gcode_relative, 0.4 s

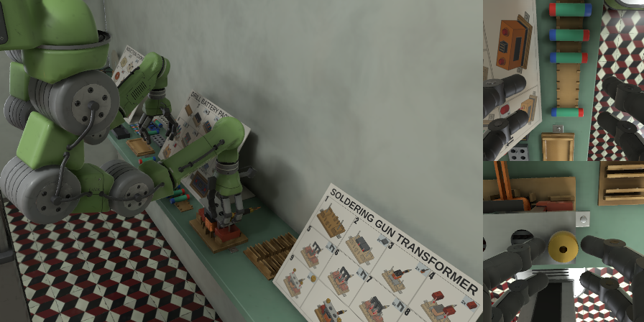R 450 -94 105, 0 0 -100, -1 -100 0, 30, tips 18 -23 147, 18 23 146, -18 23 147, -18 -23 146. L 442 369 154, 0 0 -100, -100 1 0, 66, tips 18 41 146, 18 -41 146, -18 -41 146, -18 41 147. Base. Camera -44 -915 787, 49 74 -47, 85 -52 6

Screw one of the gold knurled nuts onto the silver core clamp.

T1 G91 G1 X2.1 Y-8.1 Z0.2 A0.0 B-0.2 C26.9 S7.2
T1 M100 (thumb) 0.0 4.8 0.0
T1 M100 (index) 0.0 -4.4 0.1
T1 M100 (middle) 0.0 -6.4 0.0
T1 M100 (ring) 0.0 6.2 0.0
T2 G91 G1 X0.0 Y0.0 Z0.0 A0.0 B0.0 C0.0 S66.5
